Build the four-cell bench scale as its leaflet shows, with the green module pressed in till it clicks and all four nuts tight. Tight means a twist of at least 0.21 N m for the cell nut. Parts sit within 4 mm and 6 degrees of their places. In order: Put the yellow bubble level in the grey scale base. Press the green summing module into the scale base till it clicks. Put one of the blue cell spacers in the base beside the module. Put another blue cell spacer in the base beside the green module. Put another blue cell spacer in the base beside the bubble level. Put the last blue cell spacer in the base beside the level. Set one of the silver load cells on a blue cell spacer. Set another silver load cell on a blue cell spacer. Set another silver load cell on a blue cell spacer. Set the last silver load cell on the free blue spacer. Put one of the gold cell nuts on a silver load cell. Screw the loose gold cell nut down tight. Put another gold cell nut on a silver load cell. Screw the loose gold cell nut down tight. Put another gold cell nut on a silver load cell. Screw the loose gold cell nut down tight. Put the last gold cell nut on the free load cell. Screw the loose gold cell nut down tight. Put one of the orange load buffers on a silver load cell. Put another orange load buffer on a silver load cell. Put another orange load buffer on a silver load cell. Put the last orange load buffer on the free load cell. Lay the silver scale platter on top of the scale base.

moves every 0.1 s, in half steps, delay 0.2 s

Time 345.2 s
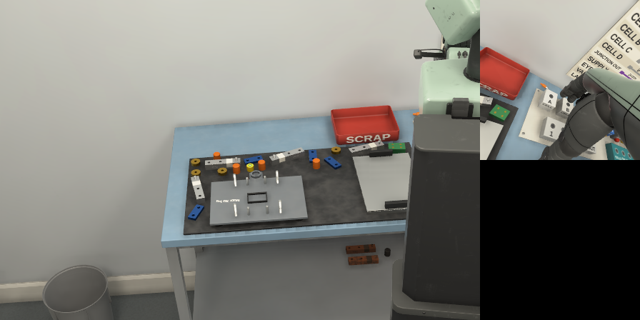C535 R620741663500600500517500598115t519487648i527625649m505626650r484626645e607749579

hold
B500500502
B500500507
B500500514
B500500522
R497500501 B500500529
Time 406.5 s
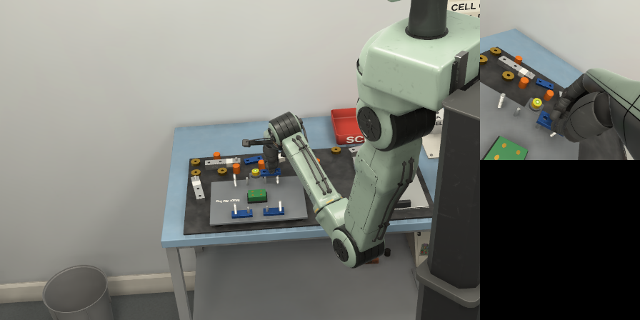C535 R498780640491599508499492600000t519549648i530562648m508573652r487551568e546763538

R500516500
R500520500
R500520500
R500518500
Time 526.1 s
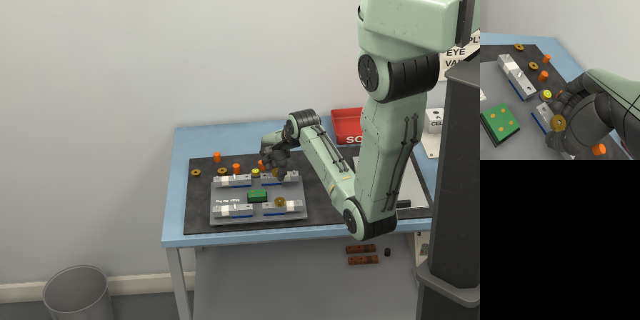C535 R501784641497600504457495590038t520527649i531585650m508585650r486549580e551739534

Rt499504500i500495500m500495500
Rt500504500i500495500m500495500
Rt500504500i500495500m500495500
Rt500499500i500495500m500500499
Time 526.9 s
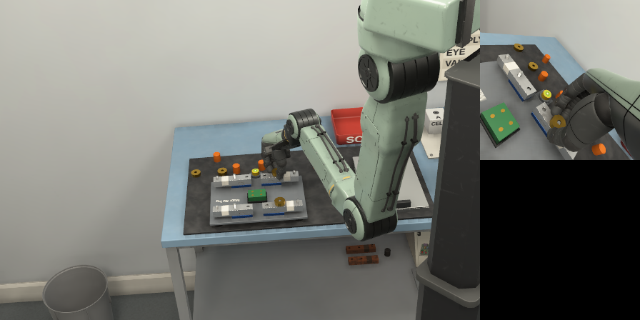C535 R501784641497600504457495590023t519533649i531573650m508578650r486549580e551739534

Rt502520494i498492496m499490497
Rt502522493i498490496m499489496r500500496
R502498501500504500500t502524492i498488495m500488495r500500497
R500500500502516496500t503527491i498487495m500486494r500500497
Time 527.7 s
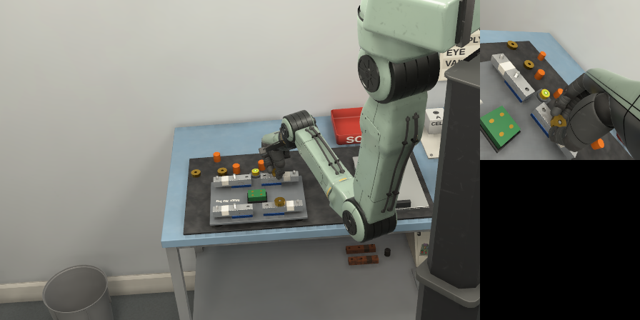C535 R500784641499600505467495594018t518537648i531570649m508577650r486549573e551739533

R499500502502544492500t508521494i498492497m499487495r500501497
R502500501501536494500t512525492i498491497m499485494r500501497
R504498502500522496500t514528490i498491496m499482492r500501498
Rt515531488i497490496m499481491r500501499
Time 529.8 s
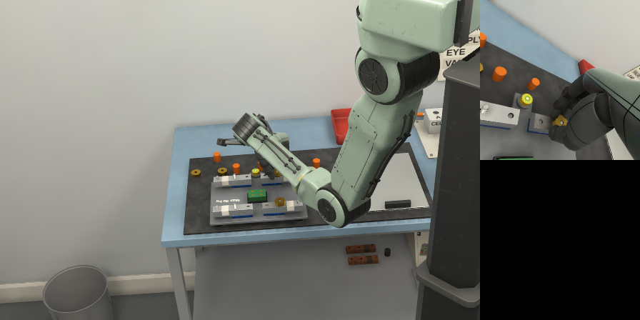C535 R499784641512599501537494593016t519537648i531565648m508581651r486552567e538735543

Rt500496500i500506500m500504499r500500501
Rt500491500i501514501m500507499r500498505
R510500498t500491500i501519501m501508499r500497508
Ri500521500m501504499r500497508
Ri499510501m501500500r500499506
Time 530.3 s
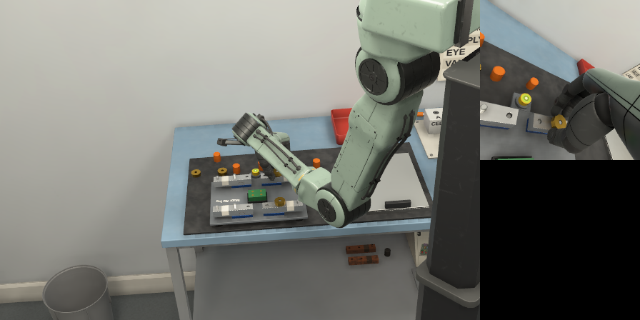C535 R500783641512599501538494592031t519531648i532575649m507587650r486550571e538735543

Ri499501501m500497500r500500504
Rm500497500
Ri500497500
Rr500500501
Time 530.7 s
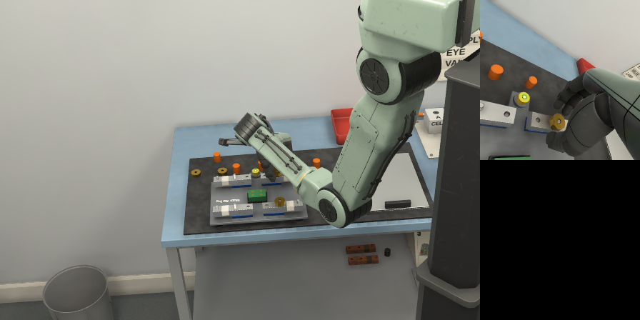C535 R500784641512599501538495592041t519527648i531587650m508587650r486548579e538735543

Rm500499500
R500494500
R500486500
R494480504499498502500
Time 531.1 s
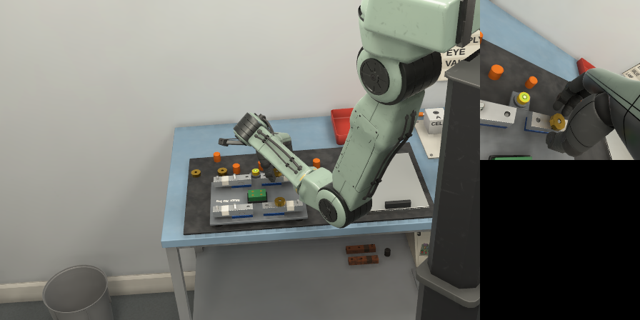C535 R500783641512599501538495592040t519527648i531586650m508586650r486548580e538735543

R485482508499494502500
R468488516499486502500
R449494524498478504500
R433498534499470506500
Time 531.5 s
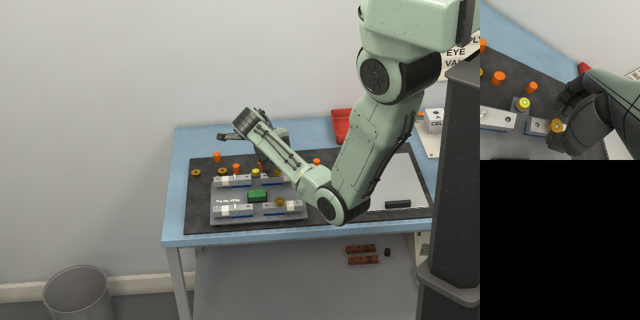C535 R498780642511599501535495594040t519527648i531586650m508585650r486548580e537735544

R418500541498464508500
R412500545498462508500
R411498546498462508500
R415500544498464508500
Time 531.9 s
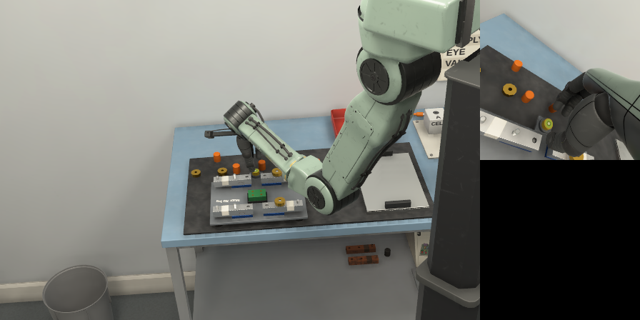C535 R482780650507600501512498599040t519527648i531586650m508585650r486548580e532732550

R424500539498466508500
R439508531498472508500
R457524521499482506500
R476532513500490504500
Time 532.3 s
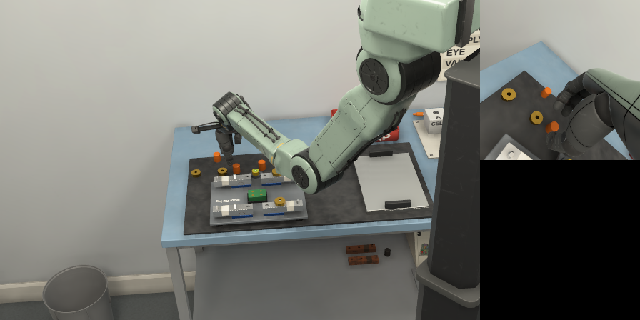C535 R466780659503600500488500599040t519527648i531586650m508585650r486548580e525725560

R491528505
R500520500
hold
hold
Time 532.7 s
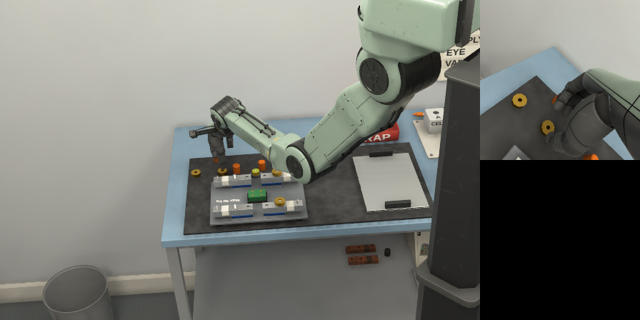C535 R459786662500600500479500598040t519527648i531586650m508585650r486548580e522721565

R500500500500498500500
hold
hold
R500508500
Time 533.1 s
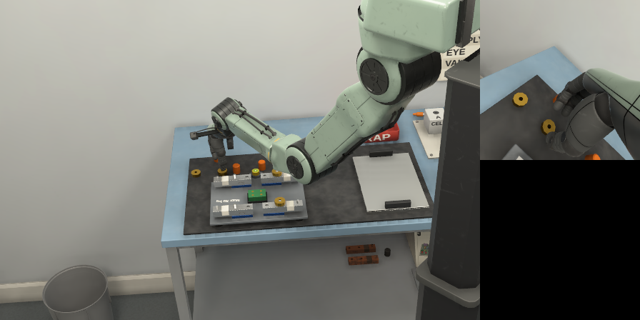C535 R459786662500600500478500598040t519527648i531586650m508585650r486548580e522721565

R501518498
R503530499
R500540500
R500534500
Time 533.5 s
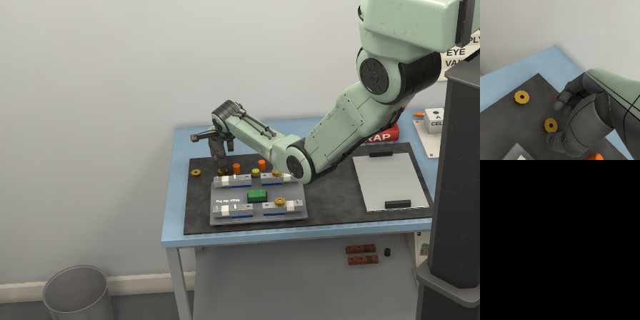C535 R459789662500600500478500598040t519527648i531586650m508585650r486548580e522721565

R500520500
R500508500
R500502500
hold
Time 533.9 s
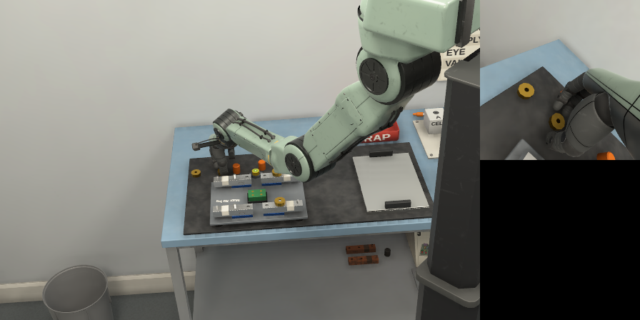C535 R460796662500600500478500598040t519527648i531586650m508585650r486548580e521720566

hold
Rt501503500i500497500m500496500
Rt501504500i500496500m500495500
Ri500496500m500495500
Rt500503500i500496500m500495500
Rt500503500i500496500m500495500
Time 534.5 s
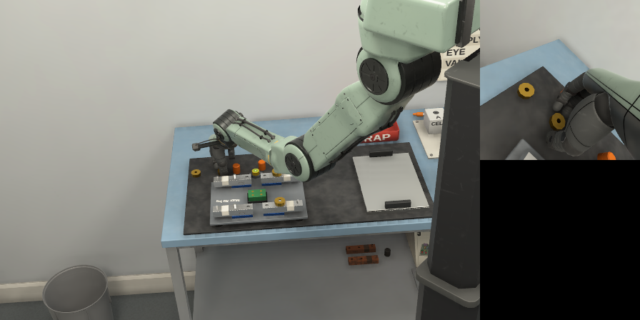C535 R460796662500600500478500598035t519529648i531583650m508582650r486548580e521720566

Rt500503500i500496500m500495500
Rt500504500i500496500m500495500
Rt500504500i500496500m500500499
Rt500499500i500495500
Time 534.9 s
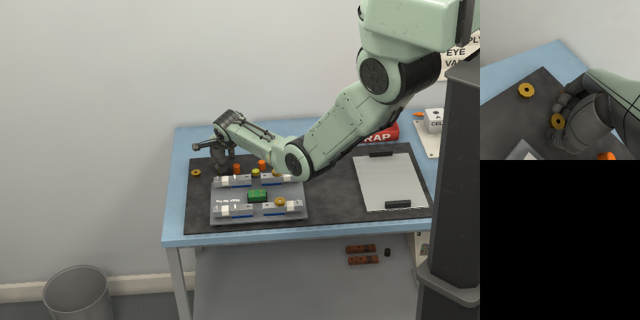C535 R460796662500600500478500598026t520532648i531578650m508577650r486548580e521720566

Rt500503499i499499500m500497499
Rt501513497i499495498m500492498r500500497
Rt501516496i499495498m500492498r500500496
Rt501517496i499493498m500492498
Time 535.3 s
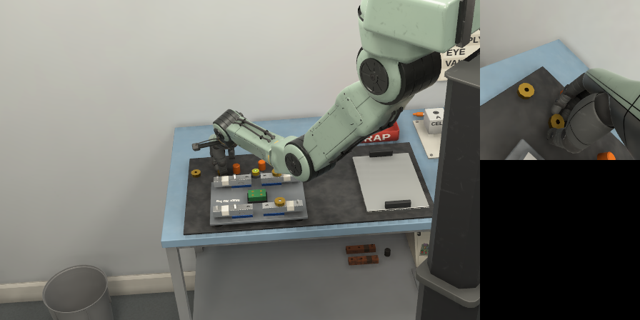C535 R460796662500600500478500598024t520533649i531575650m508576649r486548580e521720566

Rt501517495m499492497r500500497
Ri499492498r500500497
Rr500500497
Rt501515496r500501497
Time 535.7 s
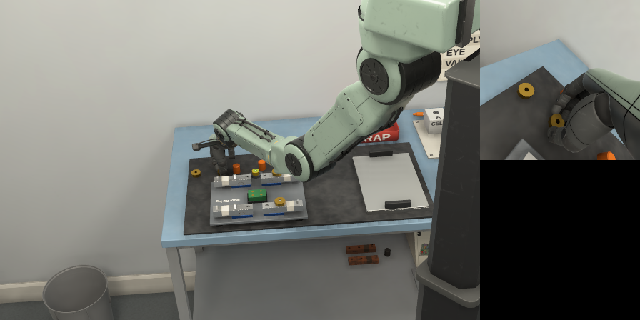C535 R460796662500600500478500598020t520535648i531575650m508574650r486548575e521720566

Rr500501497
R500494500
R501482498t500515496r500501497
R502464490
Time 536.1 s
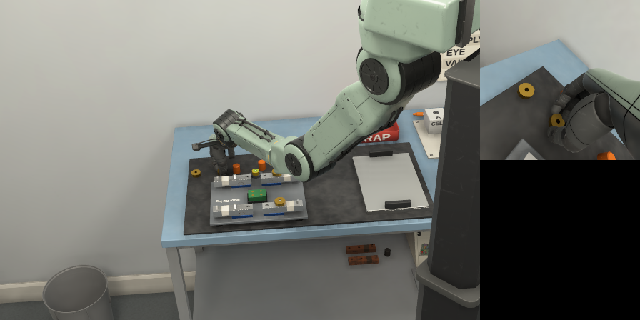C535 R459796662500600500478500598019t520536648i531575650m507574650r486549571e521720566

R505444476
R507434461t500517495i498492497m500491496r500502498
R511438445500498500500t500520494i498490497m500489496
R514448434498496499500t501522493i498489496m500488495r500501499
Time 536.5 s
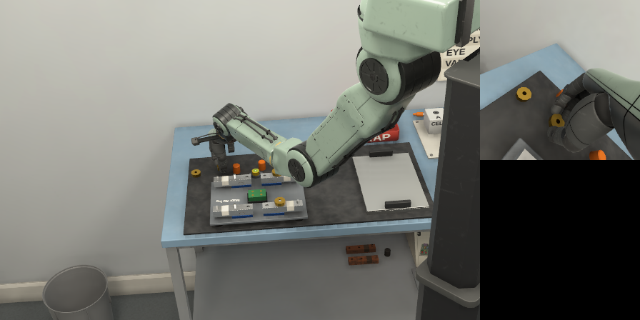C535 R460788659500600500478500598019t520536648i531575650m507574650r486550569e523723562

R518460420498496499500t501523493
R521474404498496499500
R522490393498496499500
R522498393498494499500
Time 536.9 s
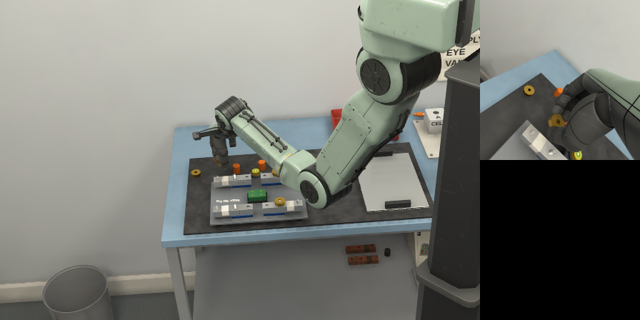C535 R462777648499600501476499597019t520536648i531574649m508573650r486552567e530731551

R522502393
R522502398496496498500
R518506416496496498500
R513510435498496499500
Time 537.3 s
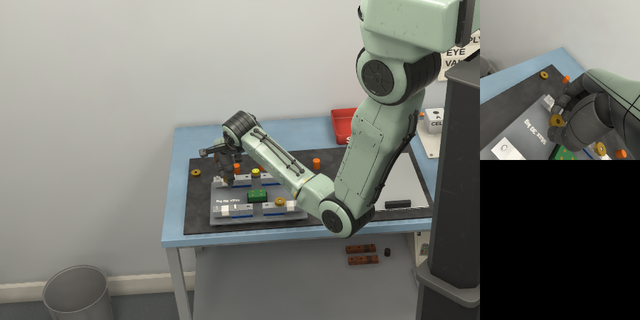C535 R468774622499600501473499596019t520536648i531574649m508573650r486552567e540738534

R508518460
R504524482
R503520495t499515496i498493498m500492496
hold
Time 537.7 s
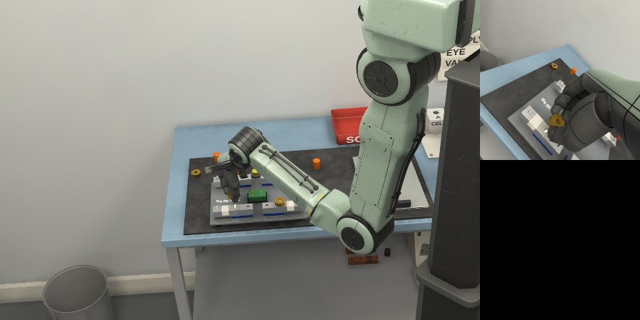C535 R471776607500600501470499596019t520536648i531574649m508573650r486552567e548740525

hold
hold
R501502498499498497500
R501504498501498494500
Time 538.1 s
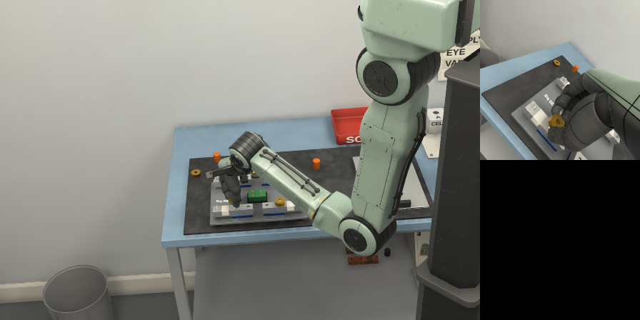C535 R471779606500600500470500596019t520535648i531575650m508573649r486552567e549740525

R500510500
R498514499
R500512500
R500510500
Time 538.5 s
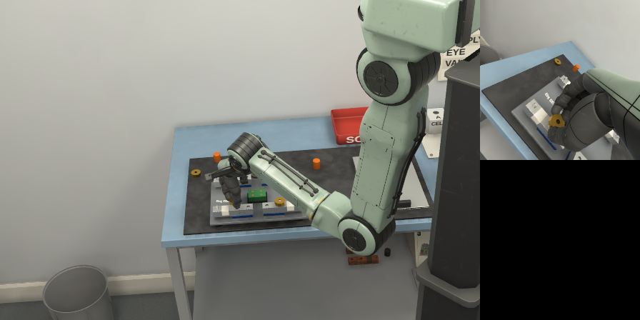C535 R471780606503600500470501595019t519535648i531575650m508573649r486552567e548740525

R501506498
R501502498i499493498
Rt501518494i499492497m500490496
Rt501520494i498491497m500489496
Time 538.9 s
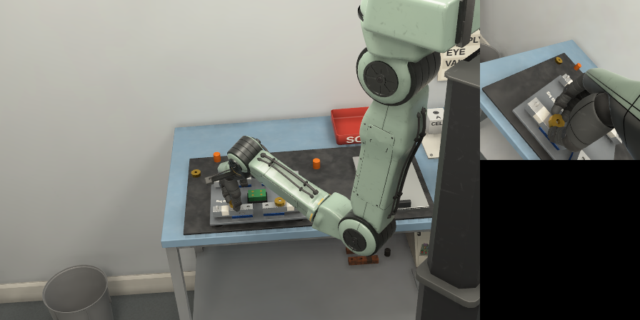C535 R471782606502600500470500595019t519536648i531575650m508574649r486552567e549740525

Rt501516495i498492497m500491496
Rt500505499i499497500m500497499
Rt500499500i500500501m499500500
Rt500499500i500501500m500501500
Rt500499500
Rt500499500i500501499m500501500
Rt500497500i500502500m500503500
Rt500494500i500507500m500508500r500498504
R500500500t500493500i499509500m501511500r500497507
Ri500506500m501507500r500497508
